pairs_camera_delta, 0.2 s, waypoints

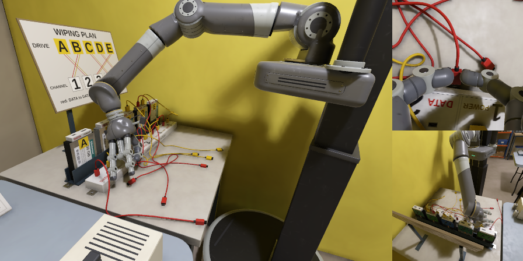R -227 120 726, 35 93 13, -13 18 -97, 7, tips 0 -17 159, 30 98 176, 0 13 160, -30 108 170. Base. Camera 454, 8 -92 -39

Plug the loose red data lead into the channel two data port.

position x=-11 y=-8 z=+1 rotation rx=+2.4 ry=+0.5 rz=+5.9 grip=-7 thumb thumb_x=+0 thumb_y=+12 thumb_z=-8 middle middle_x=+0 middle_y=-18 middle_z=-11 ring ring_x=+0 ring_y=+1 ring_z=+0 | base forward=+0 left=+0 turn_left=+0.0
